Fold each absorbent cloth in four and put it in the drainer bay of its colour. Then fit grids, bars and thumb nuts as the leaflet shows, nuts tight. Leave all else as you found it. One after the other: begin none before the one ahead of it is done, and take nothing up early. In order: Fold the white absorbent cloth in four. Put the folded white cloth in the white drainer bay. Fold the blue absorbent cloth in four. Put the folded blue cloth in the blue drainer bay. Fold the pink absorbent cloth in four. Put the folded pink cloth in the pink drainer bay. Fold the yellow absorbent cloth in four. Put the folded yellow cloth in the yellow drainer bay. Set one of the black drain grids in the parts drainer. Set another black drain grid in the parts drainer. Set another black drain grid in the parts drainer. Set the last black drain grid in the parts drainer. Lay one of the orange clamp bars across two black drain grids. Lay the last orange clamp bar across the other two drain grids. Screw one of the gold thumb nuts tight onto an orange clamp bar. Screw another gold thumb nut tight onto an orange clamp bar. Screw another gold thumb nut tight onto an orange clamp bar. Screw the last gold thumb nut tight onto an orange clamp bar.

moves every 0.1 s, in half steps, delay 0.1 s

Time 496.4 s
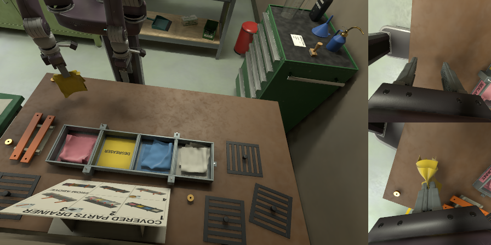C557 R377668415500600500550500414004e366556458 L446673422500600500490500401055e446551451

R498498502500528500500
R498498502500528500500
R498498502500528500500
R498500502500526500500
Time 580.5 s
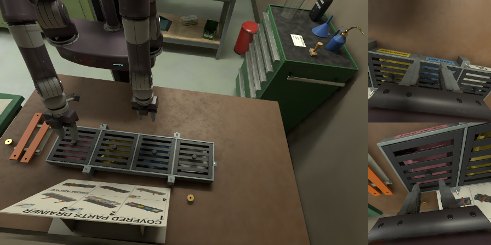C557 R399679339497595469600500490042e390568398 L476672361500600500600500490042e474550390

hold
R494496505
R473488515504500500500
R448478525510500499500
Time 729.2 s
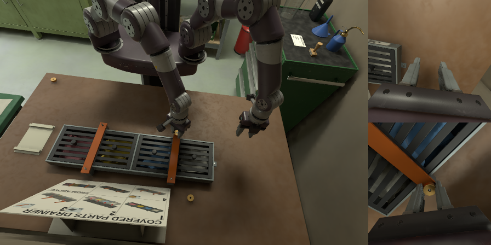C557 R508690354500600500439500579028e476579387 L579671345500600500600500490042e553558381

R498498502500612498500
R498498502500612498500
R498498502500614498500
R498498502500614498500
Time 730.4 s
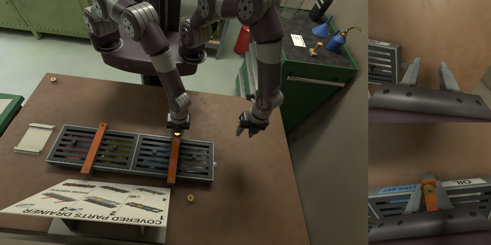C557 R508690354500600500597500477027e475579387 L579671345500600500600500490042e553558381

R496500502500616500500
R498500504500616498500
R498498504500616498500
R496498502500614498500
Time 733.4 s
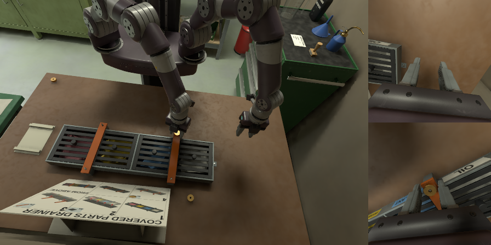C557 R508690354500600500597500477038e476579387 L579671345500600500600500490042e553558381

R498498502500388500500
R498498502498386500500
R498498502498388500500
R498498502500386502500
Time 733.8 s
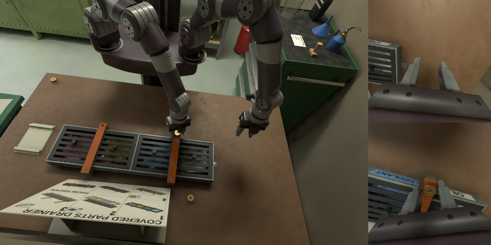C557 R508690354500600500583500556038e475579387 L579671345500600500600500490042e553558381

R498498502500386502500
R498498502500388500500
R498498502500388500500
R498498502498386500500
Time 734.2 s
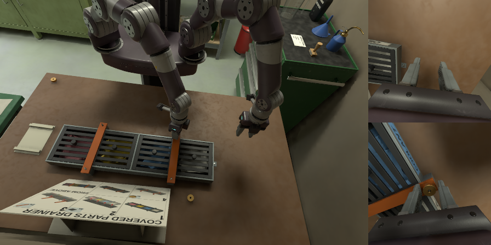C557 R508690354500600500516500599038e475579387 L579671345500600500600500490042e553558381

R498498502498386500500
R498498502500386500500
R498498500500388502500
R498498500498388500500
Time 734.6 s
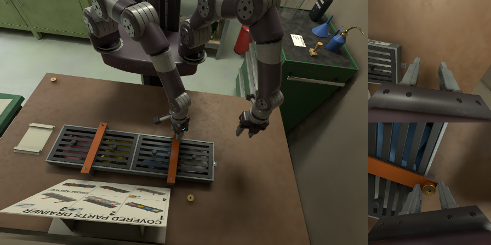C557 R508690354500600501438500578038e475579387 L579671345500600500600500490042e553558381

R498498502498388500500
R498498502500388500500
R498498502500386500500
R498498502500386500500
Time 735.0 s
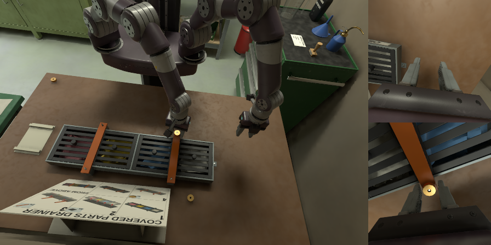C557 R508690354500600501400500508038e475579386 L579671345500600500600500490042e553558381

R498498502498394500500
R498498502498434500500
hold
R498498502500496500500
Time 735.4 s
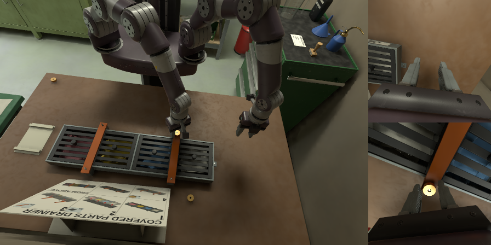C557 R508690354500600500414500450038e475579387 L579671345500600500600500490042e553558381

R498498502500500500481
hold
hold
hold
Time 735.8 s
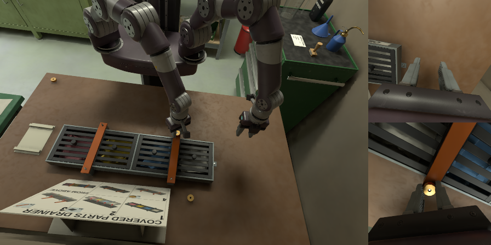C557 R508690354500600500414500449027e476579387 L579671345500600500600500490042e553558381

R498498502500500500490
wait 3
R498498502500508500500
R498498502500546500500
R498498502500588498500
R498498502500608498500
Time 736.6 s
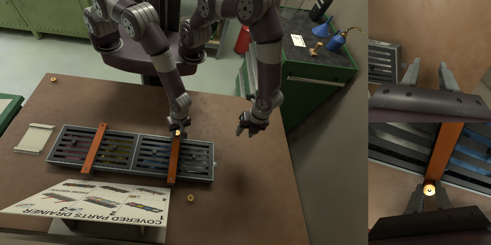C557 R508690354500600500402500478027e475579387 L579671345500600500600500490042e553558381

R498498502500614500500
R498500502500616500500
R496500502500614498490
R496500502500614498490
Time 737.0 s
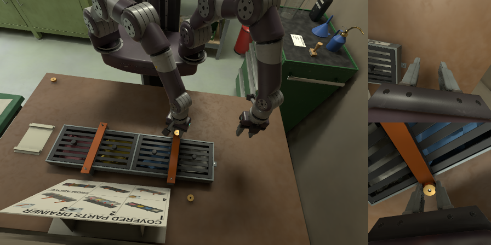C557 R508690354500600500418500557028e476579387 L579671345500600500600500490042e553558381

R496498502500614498490
R496498502500614498490
R498498502500616498500
R498498502500612500500
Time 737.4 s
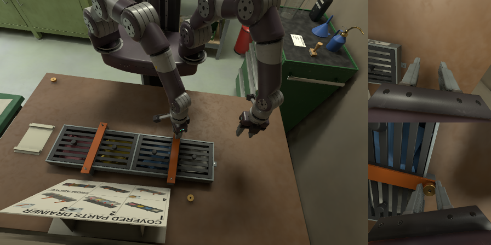C557 R508690354500600500485500599028e475579387 L579671345500600500600500490042e553558381

R498498502500614500500
R498498502500614498500
R500498502500616498500
R498498502498616498500
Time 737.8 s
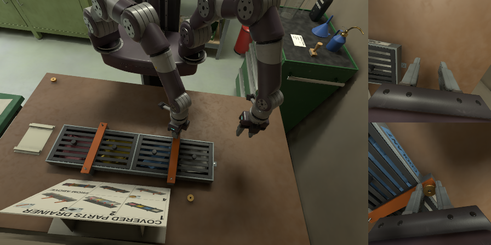C557 R508690354500600500563500578027e475579387 L579671345500600500600500490042e553558381

R498498502500614500500
R498498500500614498500
R498498500500614500500
R498498500500616500500
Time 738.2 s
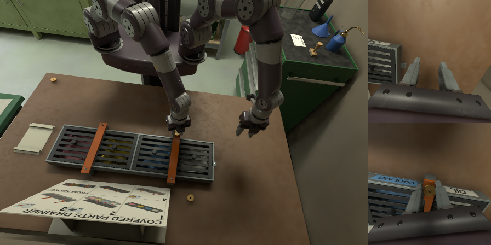C557 R508690354500600500600500507028e475579387 L579671345500600500600500490042e553558381

R496500502500614500500
R496500502500614500500
R496500502500614500500
R496498504500614498500
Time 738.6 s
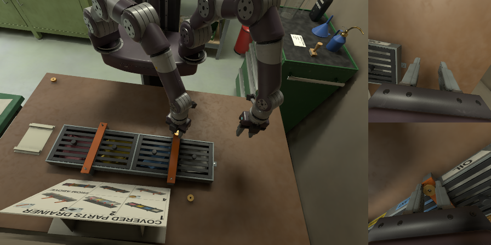C557 R508690354500600500573501432027e476580387 L579671345500600500600500490042e553558381

R498498504500616498500
R498498504500614500500
R498498504500614500500
R498498502500614500500
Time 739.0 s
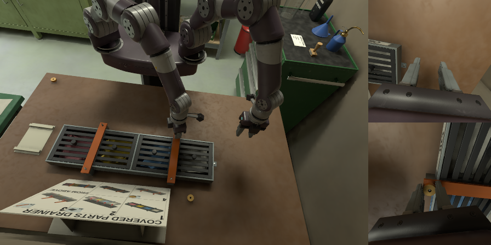C557 R508690354500600501500501400028e476580387 L579671345500600500600500490042e553558381

R496498502500608500500
R498498502498568500500
R498498502500528500500
hold
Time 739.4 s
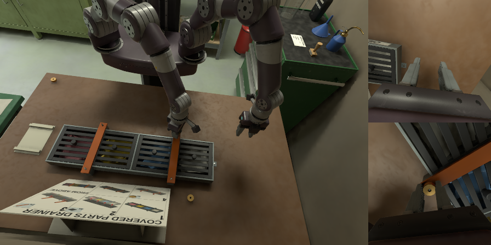C557 R508690354500600500451500413027e476580387 L579671345500600500600500490042e553558381

hold
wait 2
R498498502500500500515
R498498502500500500510
hold
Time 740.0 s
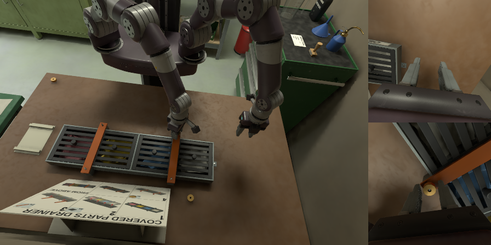C557 R508690354500600501451500413037e476580387 L579671345500600500600500490042e553558381

hold
R498498502498494498500
R498498502498456500500
R498498502500412500500
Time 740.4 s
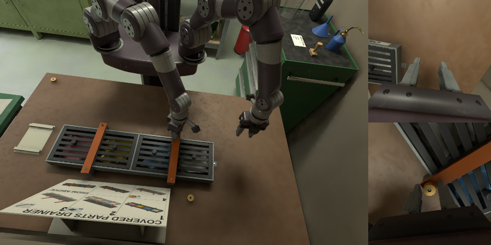C557 R508690354500600500462500408037e476579387 L579671345500600500600500490042e553558381

R498498502500390500500
R498500502500388500500
R498500502500388502500
R498498502500388502500
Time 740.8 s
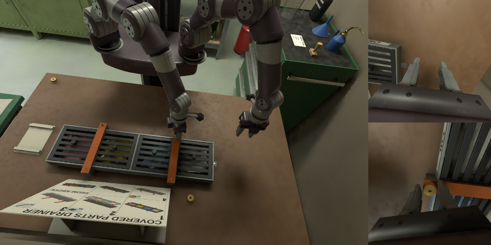C557 R508690354500600500540500408037e476580387 L579671345500600500600500490042e553558381

R498498502500386500500
R498498502500386500500
R498498502500388500500
R498498502500388500500
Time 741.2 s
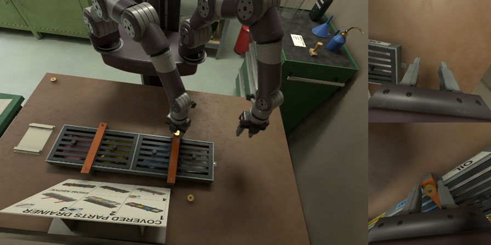C557 R508690354500600500595500467037e476580387 L579671345500600500600500490042e553558381

R498498502500386500500
R498498502500386500500
R498498502500388500500
R498498502498386500500
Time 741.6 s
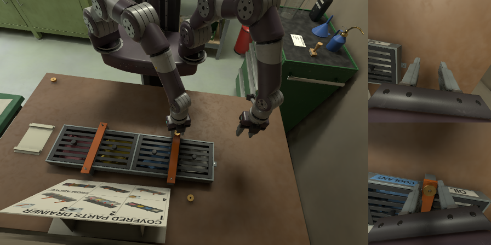C557 R508690354500600500588500547037e475579387 L579671345500600500600500490042e553558381

R498498502498386502500
R498498502498386502500
R498498502500388500500
R498498502500388500500
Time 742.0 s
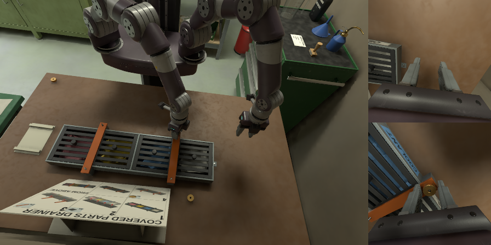C557 R508690354500600500526500597037e475579387 L579671345500600500600500490042e553558381

R498498502500386500500
R498498502498386502500
R498498502498386502500
R498498502500388500500
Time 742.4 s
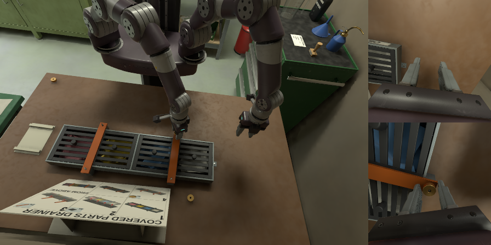C557 R508690354500600500447500585037e476579387 L579671345500600500600500490042e553558381

R498498502500386500500
R498498500500386500500
R498498502500388500500
R498498502498386500500
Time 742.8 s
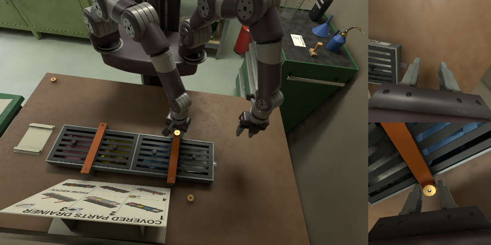C557 R508690354500600501402500519037e476580386 L579671345500600500600500490042e553558381

R498498502498386500500
R498498502500394500500
R498498502500432500500
R498498502500474500500
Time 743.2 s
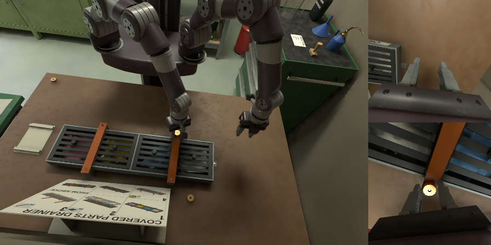C557 R508690354500600500413500451037e476579387 L579671345500600500600500490042e553558381

R498498502500496500500
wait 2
R498496502
R498492502500500500482
R498492502
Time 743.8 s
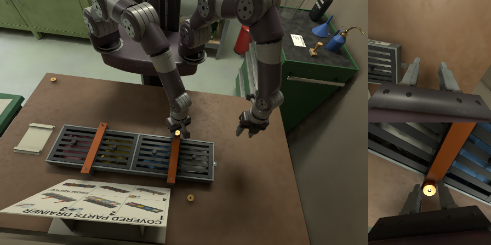C557 R508690354500600500414500449037e475579387 L579671345500600500600500490042e553558381

hold
hold
R498496502500500498490
R498496502500500498490
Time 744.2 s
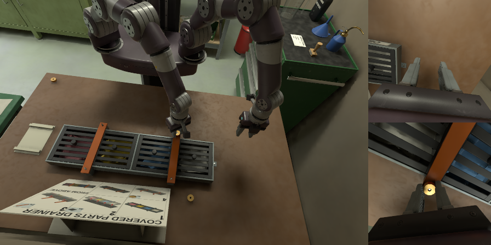C557 R508690354500600500414500449027e475579387 L579671345500600500600500490042e553558381

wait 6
R498494502
hold
hold
R498494502500508500500
R498494502500514500500
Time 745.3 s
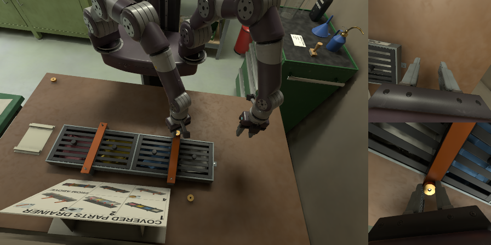C557 R508690354500600501413500451027e475579387 L579671345500600500600500490042e553558381

R498494502498516500500
R498494502498516500500
R498496502500510500500
hold
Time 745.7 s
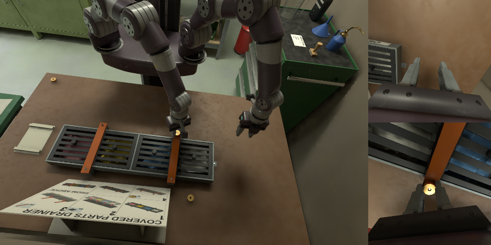C557 R508689354500600500408500460027e475579387 L579671345500600500600500490042e553558381

hold
R498496502500508500500
R498496502500516500500
R498496502500520500500
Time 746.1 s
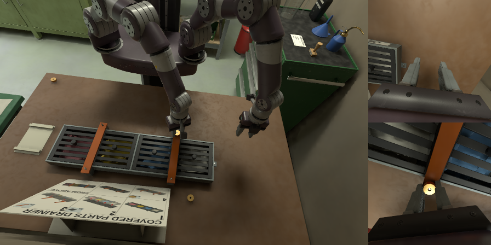C557 R508689354500600500406500465027e475579387 L579671345500600500600500490042e553558381

R498496502500518500500
R498496502500512500500
hold
hold
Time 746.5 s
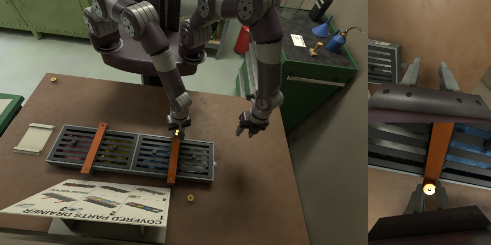C557 R508689354500600501404500472026e475579387 L579671345500600500600500490042e553558381

hold
hold
R498496502498502500514
R498496502498502500513
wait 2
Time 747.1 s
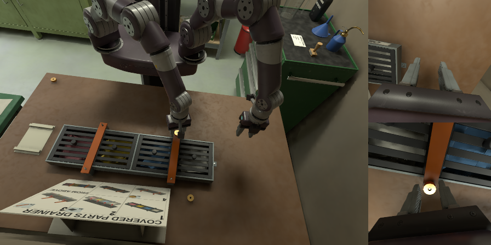C557 R508689354500600500404500473039e475578387 L579671345500600500600500490042e553558381

R498496502
R498484502
R498470502500500498503
R498464502
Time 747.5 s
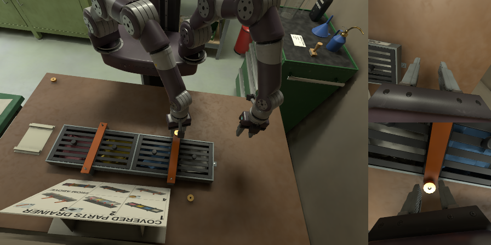C557 R508686354500600500404500473043e475576388 L579671345500600500600500490042e553558381

R496466502
R496478502
R498490502
hold
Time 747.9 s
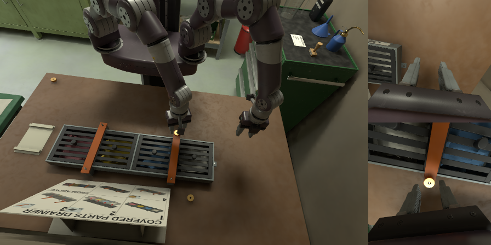C557 R508682354500600500404500473042e473573389 L579671345500600500600500490042e553558381

hold
hold
R498498502
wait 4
R498500502
hold
hold
hold
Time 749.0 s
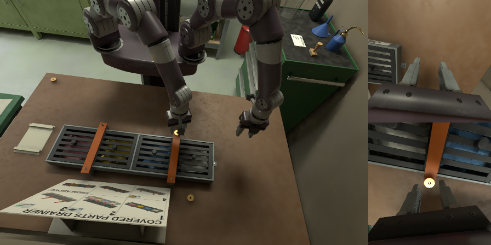C557 R508682354500600500404500473042e474573389 L579671345500600500600500490042e553558381

R487498507500536500500
R477496514500572500500
R472496519500586500500
R470496521500588500500
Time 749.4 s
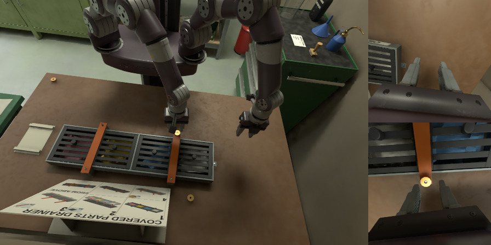C557 R504681356500600500401500514042e472571390 L579671345500600500600500490042e553558381

R470496519502588500500
R472496519502588500500
R472496519500586500500
R472496519500586500500
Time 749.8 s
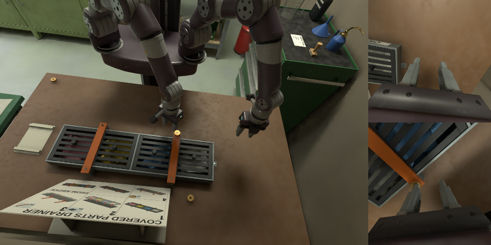C557 R499681360500600500429500570042e469568391 L579671345500600500600500490042e553558381

R472496519500588500500
R472496519500588500500
R472498519502588500500
R470498519502586500500
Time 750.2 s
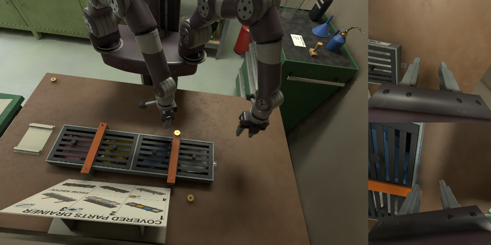C557 R493681363500600500485500599042e466565392 L579671345500600500600500490042e553558381

R471500517500582500500
R469506515500576500500
R469510513500572500500
R469510513500572500500
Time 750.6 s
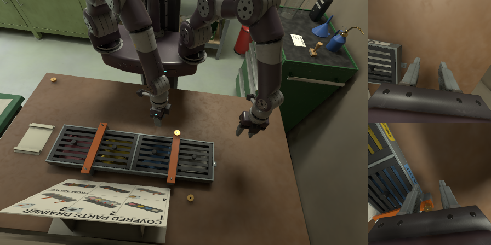C557 R487682366500600500541500591042e464563393 L579671345500600500600500490042e553558381

R469508513500572500500
R471508513500572500500
R471508513500572500500
R469508513500572498500
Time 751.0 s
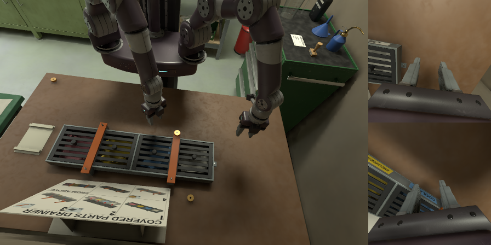C557 R481684368500600500581501558042e462563393 L579671345500600500600500490042e553558381

R469508513500572498500
R469510513500572500500
R469510513502570500500
R473508513500568500500
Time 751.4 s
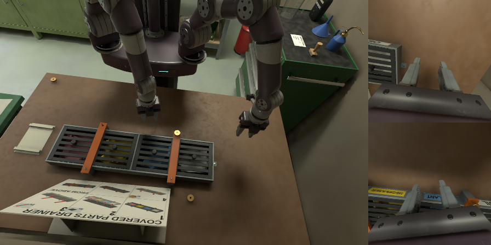C557 R475686371500600500600500510042e459564392 L579671345500600500600500490042e553558381

R483504510500544500500
R492500505
hold
hold
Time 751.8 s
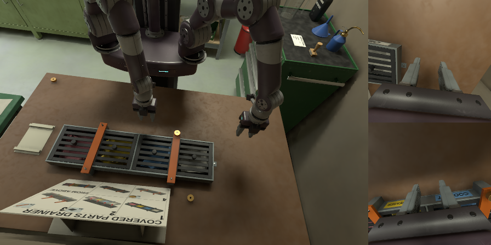C557 R473687371500600500600500490042e458564392 L579671345500600500600500490042e553558381

R456484502 L489498485500498500500
R414470502 L479498468500496500500
R394466502 L472496459500496500500
R394470502 L472498461500496500500
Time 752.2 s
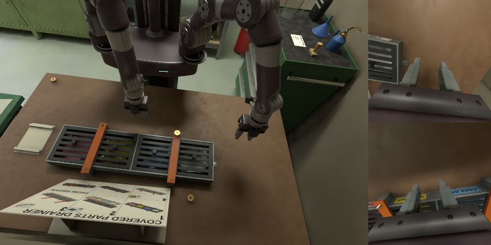C557 R459682371501600500600499491042e448558392 L576671339500600501600500492042e551560378

R398476506 L476500460498496500500
R400480510 L476500462498494500500
R401486514 L476500462
R401490514 L474500464500496500500
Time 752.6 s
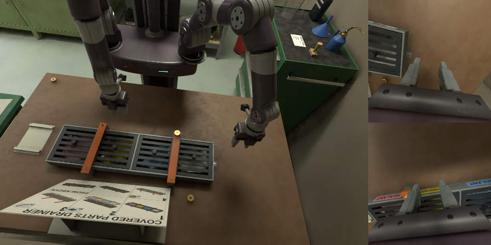C557 R439678372501600500600499491042e434554394 L571671330500600500600500496042e549562373

R403494515 L472500464498494500500
R403494517 L472500464498494500500
R403494519 L472502464498496500500
R406496521 L475502466500496500500
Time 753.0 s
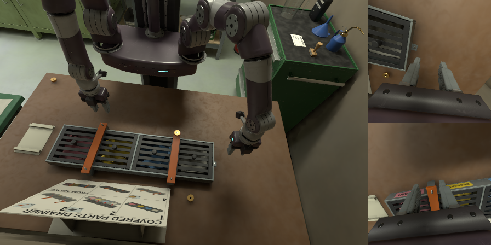C557 R419676375501600500600499490042e421552396 L566672322500600500600500499042e546565369

R408496523500500504500 L475502468500496500500
R410496523 L475502468498496500500
R408496523 L473502468498494500500
R408498525 L473502470
